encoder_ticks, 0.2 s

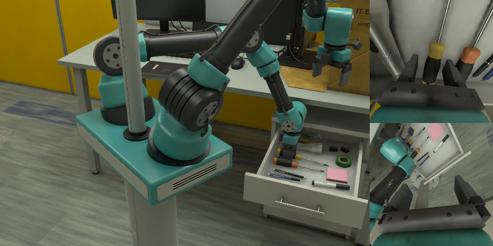R joints -7 34 112 -31 41 32, 589 -234 433, 0 0 -100, 0 -100 0, 94. L joints -19 91 76 -45 27 -2, 639 -73 20, -1 0 -100, -90 -44 1, 56. Camera -557 -971 990, 51 70 -49, 80 -60 -2
1964,2430,3323,1695,2518,2413,94,1834,3081,2917,1538,2355,2022,56

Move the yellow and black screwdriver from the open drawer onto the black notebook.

1965,2430,3323,1695,2518,2413,94,1837,3089,2910,1532,2353,2026,56
